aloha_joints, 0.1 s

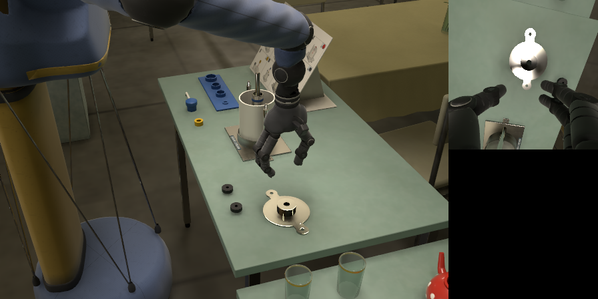R joints 108 65 -130 114 -65 -2 -59, 616 -473 123, -1 1 -100, -96 -26 1, 66, tips 0 -45 177, 15 43 178, -15 43 178. Torso joints 786. Base. Camera 336 -1520 876, 10 83 -55, 99 -14 -3
[1.877, 1.129, -2.276, 1.991, -1.131, -0.043, -1.032, 0.43, 0.000, -0.045, 0.177, 0.015, 0.043, 0.178, -0.015, 0.043, 0.178, 0.786, 0.000, 0.000, 0.000]

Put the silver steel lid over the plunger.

[1.815, 1.178, -2.240, 1.941, -1.118, -0.071, -1.125, 0.43, 0.000, -0.045, 0.177, 0.015, 0.044, 0.178, -0.015, 0.043, 0.178, 0.782, 0.000, 0.000, 0.000]
